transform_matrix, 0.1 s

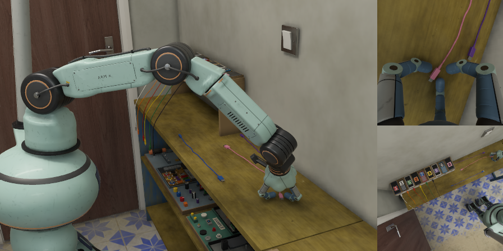R 558 -308 771, 36 39 -85, 93 -26 27, 28, tips 0 -25 133, 18 10 133, -18 11 132. Base. Camera -148 -1227 1460, 38 85 -37, 90 -43 -5
matrix: 0.113 0.928 0.356 0.558 0.883 -0.258 0.392 -0.308 0.456 0.270 -0.848 0.771; gripper: 0.028; thumb: 0.000 -0.025 0.133; index: 0.018 0.010 0.133; middle: -0.018 0.011 0.132
base: 0.000 0.000 0.000

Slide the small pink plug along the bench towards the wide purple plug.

matrix: 0.112 0.927 0.359 0.555 0.883 -0.258 0.392 -0.311 0.456 0.273 -0.847 0.791; gripper: 0.027; thumb: 0.000 -0.022 0.133; index: 0.017 0.010 0.132
